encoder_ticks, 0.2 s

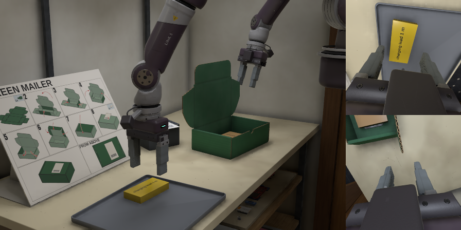R joints 7 44 30 67 26 40 -118, 548 -187 180, 8 27 -96, 100 -1 8, 44. L joints 40 61 18 73 1 28 -127, 415 479 79, 0 -1 -100, -100 -6 0, 75. Torso joints 874. Base. Camera -278 1191 455, 63 -74 -24, -76 -65 0
2132,2551,2385,2806,2345,2503,708,44,2498,2746,2256,2878,2056,2362,605,75,874,0,0,2048

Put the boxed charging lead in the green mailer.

2132,2552,2384,2805,2345,2503,709,44,2495,2791,2252,2841,2043,2354,620,75,874,0,0,2048
